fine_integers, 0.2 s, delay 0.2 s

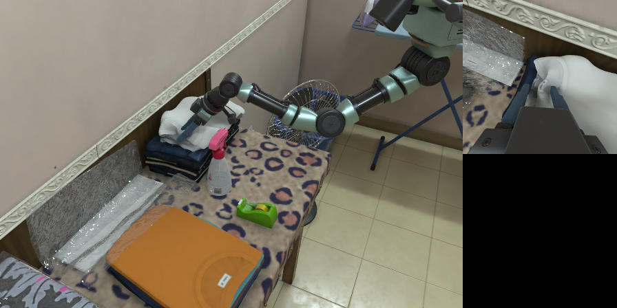R 703 -245 146, 56 -30 -77, -45 -89 2, 45. Camera 884 782 876, -25 -74 -62, -95 32 0
70257,-24467,14570,27256,-6451,9789,4488

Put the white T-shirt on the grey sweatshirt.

71327,-23455,14298,27766,-5533,9920,5972
